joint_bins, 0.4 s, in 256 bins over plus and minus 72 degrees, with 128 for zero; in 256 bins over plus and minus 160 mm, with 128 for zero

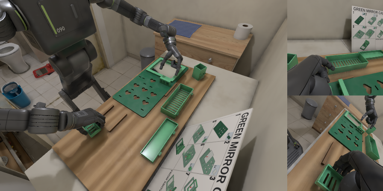R joints 61 64 -85 106 105 -51 -62, 361 -219 909, 0 0 -100, 1 100 0, 45, tips 16 11 124, 21 72 125, 4 70 126, -12 76 121, -27 67 109. L joints 12 54 -21 101 84 -41 22, 463 240 954, 0 -71 -70, -100 1 -2, 54, tips 15 0 124, 15 -93 126, 6 -44 74, -10 -40 66, -21 -39 60. Torso joints 390. Base. Camera 748 -315 1440, -44 51 -74, 79 60 -6

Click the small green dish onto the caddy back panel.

134 105 122 133 79 139 209 81 128 128 128 128 129 128 128 128 128 128 128 128 128 128 128 128 128 128 128 128 128 128 143 128 128 128 128 128 128 128 128 128 128 128 128 128 128 128 127 128 128 128
